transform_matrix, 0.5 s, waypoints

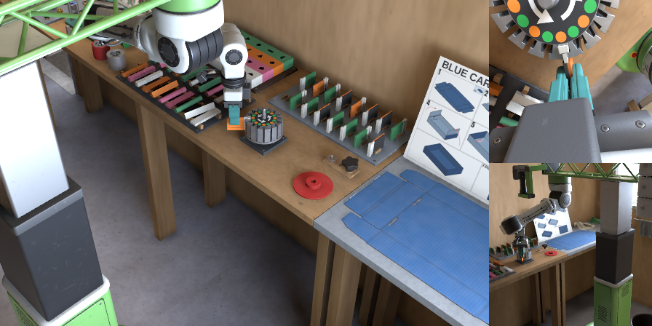R 587 141 68, 0 0 -100, -73 -68 0, 7. Base. Camera -414 -911 1161, 53 54 -65, 70 -71 -1
matrix: 0.679 -0.734 0.005 0.587 -0.734 -0.679 -0.002 0.141 0.004 -0.002 -1.000 0.068; gripper: 0.007
base: 0.000 0.000 0.000

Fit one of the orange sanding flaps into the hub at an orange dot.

matrix: 0.682 -0.731 0.002 0.587 -0.731 -0.682 0.003 0.142 -0.001 -0.003 -1.000 0.065; gripper: 0.020
base: 0.000 0.000 0.001
